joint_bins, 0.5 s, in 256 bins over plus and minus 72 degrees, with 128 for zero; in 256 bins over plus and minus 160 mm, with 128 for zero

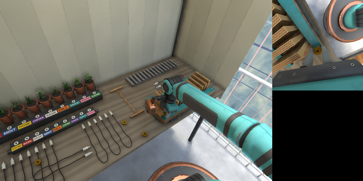R joints -3 -22 128 0 73 -81, 421 20 76, 0 0 -100, -100 10 0, 26. Base. Camera -26 397 805, 66 -27 -70, -36 -93 3

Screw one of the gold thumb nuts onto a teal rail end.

128 128 129 128 126 128 2 128 128 128
